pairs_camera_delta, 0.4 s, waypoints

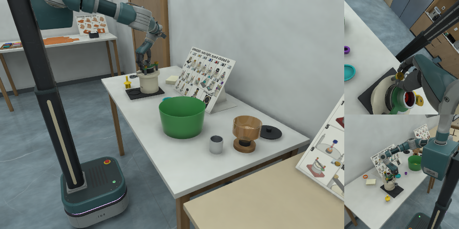R -163 -296 1377, 3 88 47, -74 33 -58, 20, tips 15 29 124, 24 64 125, 7 64 126, -10 40 66, -22 39 60. Base. Camera 1333, -4 -88 -48

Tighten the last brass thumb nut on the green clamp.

position x=+0 y=+1 z=+1 rotation rx=+0.0 ry=+2.4 rz=+1.0 grip=-17 thumb thumb_x=+3 thumb_y=+23 thumb_z=-9 index index_x=-2 index_y=-9 index_z=-3 middle middle_x=-1 middle_y=-10 middle_z=-5 ring ring_x=+0 ring_y=+0 ring_z=-3 little little_x=+1 little_y=+1 little_z=-4 | base forward=+0 left=+0 turn_left=+0.0
